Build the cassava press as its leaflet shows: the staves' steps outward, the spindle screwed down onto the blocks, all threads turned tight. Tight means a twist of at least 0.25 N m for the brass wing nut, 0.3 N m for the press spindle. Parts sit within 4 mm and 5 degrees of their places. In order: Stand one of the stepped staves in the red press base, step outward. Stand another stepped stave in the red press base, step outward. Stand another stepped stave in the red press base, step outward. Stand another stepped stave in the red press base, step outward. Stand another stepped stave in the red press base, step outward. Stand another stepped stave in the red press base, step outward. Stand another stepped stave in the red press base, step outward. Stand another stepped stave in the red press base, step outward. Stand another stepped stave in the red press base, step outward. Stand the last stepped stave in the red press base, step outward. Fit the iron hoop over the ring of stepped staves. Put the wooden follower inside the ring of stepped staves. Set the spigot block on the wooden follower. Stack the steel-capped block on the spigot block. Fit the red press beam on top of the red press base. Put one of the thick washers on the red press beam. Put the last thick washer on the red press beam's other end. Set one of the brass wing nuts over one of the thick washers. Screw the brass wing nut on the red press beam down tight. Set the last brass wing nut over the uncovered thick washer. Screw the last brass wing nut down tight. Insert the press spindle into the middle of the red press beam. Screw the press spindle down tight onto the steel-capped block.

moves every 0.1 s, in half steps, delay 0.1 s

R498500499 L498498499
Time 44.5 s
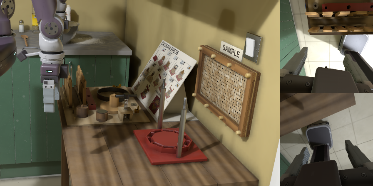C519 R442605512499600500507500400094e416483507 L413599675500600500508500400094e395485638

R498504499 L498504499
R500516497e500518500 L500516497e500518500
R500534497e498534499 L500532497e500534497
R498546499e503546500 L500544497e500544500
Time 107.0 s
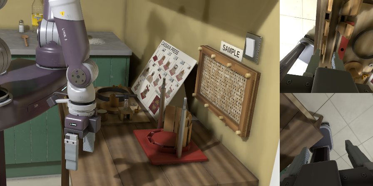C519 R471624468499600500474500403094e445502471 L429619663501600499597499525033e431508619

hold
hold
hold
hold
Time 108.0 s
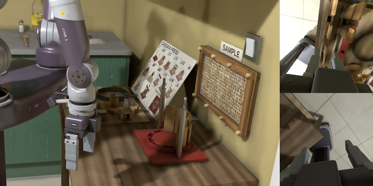C519 R471624468499600500474500403094e445502471 L427619664500600500596500527033e430508619

L498522496
L498534496
L500540497
L498534499500498500500
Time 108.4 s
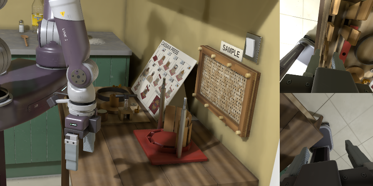C519 R471624468499600500474500403094e445502471 L427625663500600500596500528033e430511621

L498524499
L500512497500500500500
L501504498500500500467
hold
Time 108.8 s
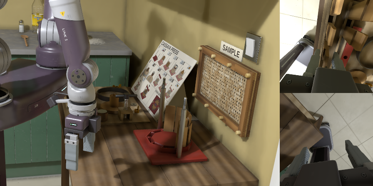C519 R471624468499600500474500403094e445502471 L427630664500600499596500528028e429515624

L500498497
hold
L500496497
L500482497
L501466498
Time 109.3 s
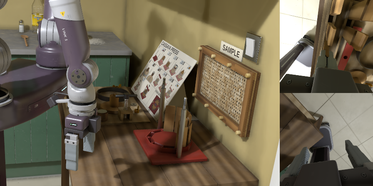C519 R471624468499600500474500403094e445502471 L427630663500600499596500529007e429515625

L500444497
L502428497500504500500
L520436493500524500500
L544452488500546500500
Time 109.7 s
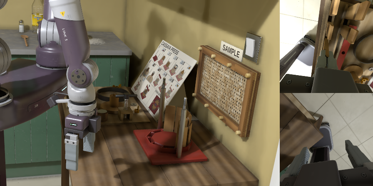C519 R471624468499600500474500403094e445502471 L427619663500600500596500527007e430508619

L570464478499570502500
L587472466497592500500
L593474450498602499500
L596474437498604499500
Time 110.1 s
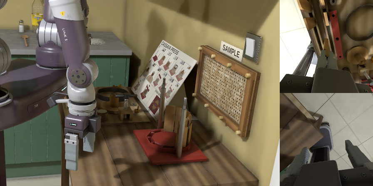C519 R471624468499600500474500403094e445502471 L442611659499600500597501476007e437502612

L592474422498604499500
L585476412498600499500
L578476404498598499500
L574476400497598498500
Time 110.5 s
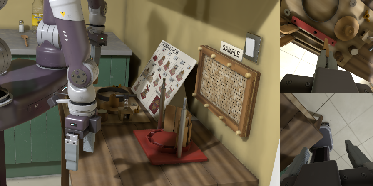C519 R471624468499600500474500403094e445502471 L462605643498600501552502415007e445496599

L569476397496598499500
L564478393497598500500
Re498500499 L558484391497598498500e502478448
L553490387497596498500
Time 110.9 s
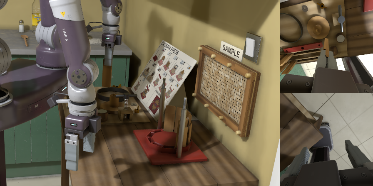C519 R471624468499600500474500403094e445502471 L477600620498600502480501402007e447491584

L547500385496596499500
L543510382496598499500
L540518382496600499500
L539524384496602499500
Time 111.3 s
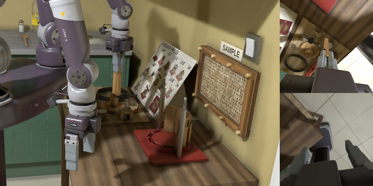C519 R471624467499600500474500403094e445502471 L487600595499600502419500441007e448489575

L539530386496604499500
L539532389496606499500
L543530394496606499500
L546530400496606499500
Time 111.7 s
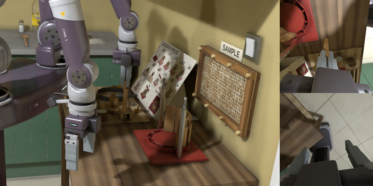C519 R471624467499600500474500403094e445502471 L496607570499600502401499517007e457491568

L556530407496606499500
L570530418496604499500
L590530438497596500500
L604530456497584500500
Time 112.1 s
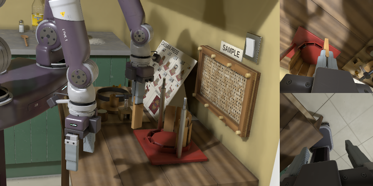C519 R471624467499600500474500403094e445502471 L508614549500600501444499583007e471498558

L603526473497568498500
L591522486498552496500
L565514494500534497500
L540508498500520497500
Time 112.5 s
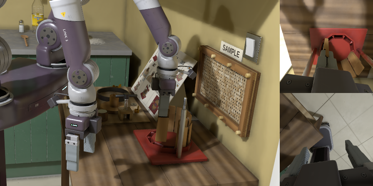C519 R471624467499600500474500403094e445502471 L530620542499600500494500600007e486509554

L518504499500510497500
L506500499
hold
hold
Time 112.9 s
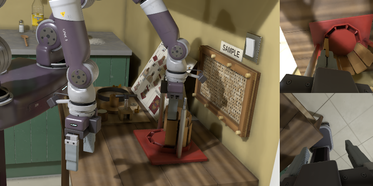C519 R471624467499600500474500403094e445502471 L536621541500600500504500600007e489513553

hold
hold
L496498502
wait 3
L497500500
L499504502
